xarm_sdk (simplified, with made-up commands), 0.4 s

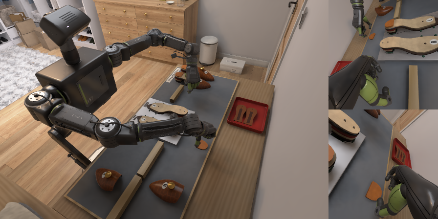R 628 77 51, 11 -3 -99, 20 98 -1, 32, tips 16 15 108, 15 79 109, 6 44 74, -10 40 66, -21 39 59. L 430 355 89, -14 1 -99, -57 82 9, 27, tips 16 -18 106, 16 -76 108, 6 -44 74, -9 -40 66, -22 -39 59. Base. Camera 757 -474 775, -37 62 -69, 88 47 -5
right.set_servo_cartesian([627.6, 77.2, 50.9, -179.6, 6.6, 168.6])
right.set_gripper_position(282)
right.move_thumb(15.7, 14.7, 108.4)
right.move_index(15.4, 79.3, 109.4)
right.move_middle(6.4, 43.8, 73.8)
right.move_ring(-9.8, 40.4, 65.9)
right.move_little(-21.5, 39.0, 59.3)
left.set_servo_cartesian([430.3, 354.9, 89.0, 174.9, -6.5, -144.7])
left.set_gripper_position(235)
left.move_thumb(16.3, -17.9, 106.2)
left.move_index(16.1, -75.5, 108.1)
left.move_middle(6.1, -43.5, 73.7)
left.move_ring(-9.4, -40.0, 65.6)
left.move_little(-21.7, -39.0, 59.2)
base.move(0.0, 0.0, 0.0)

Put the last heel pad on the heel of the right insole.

right.set_servo_cartesian([629.2, 77.3, 24.8, -179.7, 7.1, 168.4])
right.set_gripper_position(283)
right.move_thumb(15.0, 14.3, 108.2)
right.move_index(15.3, 79.2, 109.4)
right.move_middle(6.5, 44.0, 73.6)
right.move_little(-21.5, 39.0, 59.4)
left.set_servo_cartesian([430.3, 354.4, 89.1, 174.9, -6.5, -144.7])
left.set_gripper_position(234)
left.move_thumb(16.4, -17.7, 106.1)
left.move_index(15.8, -75.6, 108.1)
left.move_middle(6.1, -43.5, 73.8)
left.move_ring(-9.4, -40.1, 65.7)
left.move_little(-21.5, -38.9, 59.3)
